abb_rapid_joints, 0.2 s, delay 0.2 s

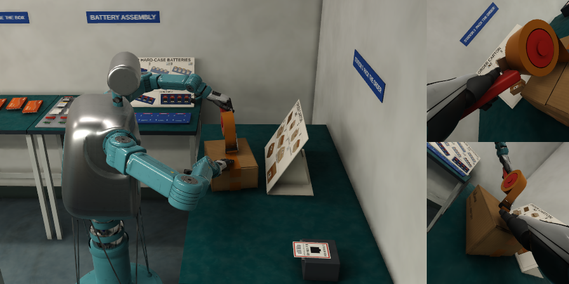R joints 90 58 -99 127 35 -30 47, 480 -103 62, 21 25 -95, 63 71 32, 29, tips 56 104 74, 27 144 96, 5 152 104. L joints 97 64 -78 111 62 -49 29, 604 249 193, 31 -6 -95, -86 42 -31, 0, tips 64 -97 78, 21 -42 76, 5 -42 69. Torso joints 222. Base. Camera 73 -1706 1066, 21 87 -45, 97 -24 -1
T_ROB_R: MoveAbsJ [89.9,58.3,-99.4,127.0,34.9,-30.2,47.3], vmax, fine, tool0;
T_ROB_R: g_MoveTo 28.8;
T_ROB_R: Set_thumb [55.8,104.0,74.2];
T_ROB_R: Set_index [26.8,143.8,96.5];
T_ROB_R: Set_middle [5.1,151.8,103.6];
T_ROB_L: MoveAbsJ [96.7,64.0,-78.4,111.2,62.0,-48.7,29.4], vmax, fine, tool0;
T_ROB_L: g_MoveTo 0.0;
T_ROB_L: Set_thumb [64.2,-96.8,77.7];
T_ROB_L: Set_index [21.3,-42.1,75.9];
T_ROB_L: Set_middle [5.1,-42.0,69.4];
Set_torso [221.5];
Set_base [0.0,0.0,0.0];

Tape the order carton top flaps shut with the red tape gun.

T_ROB_R: MoveAbsJ [85.1,57.8,-98.0,124.5,29.5,-27.9,48.7], vmax, fine, tool0;
T_ROB_R: g_MoveTo 30.0;
T_ROB_R: Set_thumb [56.2,103.2,74.3];
T_ROB_R: Set_index [26.8,143.8,96.4];
T_ROB_R: Set_middle [3.0,152.8,102.6];
T_ROB_L: MoveAbsJ [92.6,69.6,-78.1,105.2,72.8,-39.2,17.2], vmax, fine, tool0;
T_ROB_L: Set_thumb [64.8,-95.8,79.2];
T_ROB_L: Set_index [22.1,-42.3,70.8];
T_ROB_L: Set_middle [5.5,-43.5,62.2];
Set_base [0.1,0.0,0.0];
